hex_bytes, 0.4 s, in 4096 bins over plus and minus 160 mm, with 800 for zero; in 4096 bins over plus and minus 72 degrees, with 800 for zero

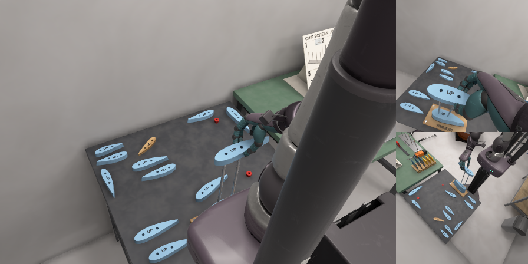R 152 656 605, -31 94 -14, -42 0 91, 29, tips 15 25 124, 25 70 126, 6 69 125, -10 43 56, -22 42 50. Base. Camera 1041, 3 71 71, 100 -4 0

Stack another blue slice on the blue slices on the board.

7B47F48BF800800800D8D800800800800800800800800800800800800800800800800800800
